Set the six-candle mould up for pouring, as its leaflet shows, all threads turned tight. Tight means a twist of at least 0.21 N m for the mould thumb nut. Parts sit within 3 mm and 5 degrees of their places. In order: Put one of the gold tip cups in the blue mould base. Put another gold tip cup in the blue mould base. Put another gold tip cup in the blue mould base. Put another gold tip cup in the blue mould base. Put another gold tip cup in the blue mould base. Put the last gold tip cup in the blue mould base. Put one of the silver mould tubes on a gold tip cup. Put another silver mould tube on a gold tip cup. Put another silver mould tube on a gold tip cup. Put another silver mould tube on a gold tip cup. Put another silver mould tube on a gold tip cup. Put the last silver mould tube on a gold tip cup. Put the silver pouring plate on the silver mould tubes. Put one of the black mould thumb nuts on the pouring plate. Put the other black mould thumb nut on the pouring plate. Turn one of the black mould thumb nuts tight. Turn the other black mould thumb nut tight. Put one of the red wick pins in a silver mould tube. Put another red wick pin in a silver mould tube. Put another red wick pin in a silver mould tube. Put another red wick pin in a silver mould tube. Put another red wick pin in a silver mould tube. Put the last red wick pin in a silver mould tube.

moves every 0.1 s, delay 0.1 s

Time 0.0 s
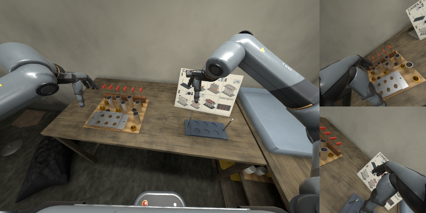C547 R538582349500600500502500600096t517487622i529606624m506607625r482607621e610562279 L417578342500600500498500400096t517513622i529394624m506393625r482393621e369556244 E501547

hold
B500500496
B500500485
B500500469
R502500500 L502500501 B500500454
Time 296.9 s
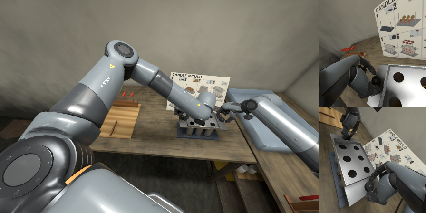C545 R590624350500600500448500585018t516522624i526570625m506544574r487540566e610578241 L531623354500600500568500427019t517478624i526430625m506456571r487459562e467534332 E527545

Rm500500501 Lt500499500
R500500500500500500500 Lm500500502r500500502
Lm500500502
Lr500500501
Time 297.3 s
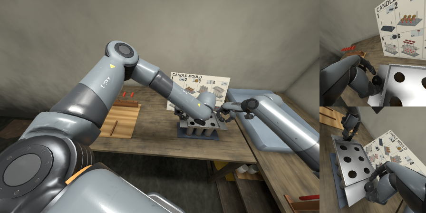C545 R590623350500600500448500585018t517522624i526570625m506544575r487540566e611578242 L532623354500600500568500427018t517478624i526430625m506456573r487460566e468534332 E527545

L500500499
L500500499
hold
hold
R500501500500490500500t500505500i499495500 L501501499500490500500t500494500i500504500e508500498
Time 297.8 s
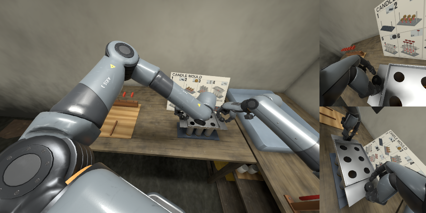C545 R590624350500600500448500585018t517522624i526570625m506544575r487540566e611578242 L532623354500600500568500426018t517477624i526430625m506456575r487460566e468534332 E527545

R499501499500483500500 L501501499500482500500
R499500500500489500500t500505500i499495500 L501501500
R500500501500502500500t501502499i500497499 L500501501500502500500t500499499i500499500
R501501500500522500500t501507498i500492497m500500499r500500499 L499501501500522500500t502495499i500505499m500500499
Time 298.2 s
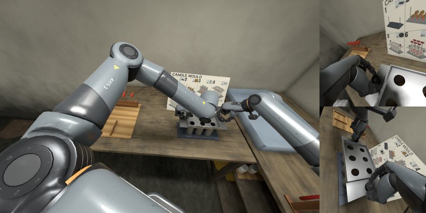C545 R590624350500600500435500576015t517524624i525567625m506544575r487540566e609578244 L532624353500600500579500438013t516474624i525433625m506456575r487460566e471535332 E527545

R502501499500540499500t501513497i499487496m500500497r500500497 L499501502500539500500t502489497i499510497m500500497r500500497
R502501499500547499500t501515497i499486496e501517482 L499500502500547500500t502485496i499513496e468486502
R501500499501550499500m500500497r500500497 L499500502499550499500t501485496m500500497r500500497
R501500499501551499500m500500497r500500497 L500500502499551499500t501485496m500500497r500500497e459489499
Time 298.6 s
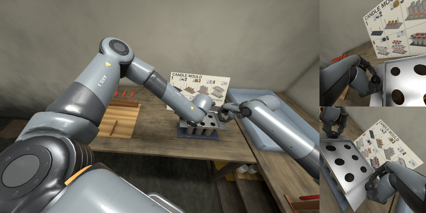C544 R591624350500600499479501598013t516526623i525566625m506544572r487540564e611581238 L532624354500600500540500408011t517473623i525435624m506456572r487460564e463531333 E527545

R500501499501552499500t504512497i499486496m500500497 L500500502500552499500m500500497r500500497
R500500499501553499500m500500497r500500497 L500500502500553499500m500500497
R500500499500553499500 L500500502500552499500m500500497r500500497e463497494
R499500499500552499500m500500497r500500497 L501500502500544499500
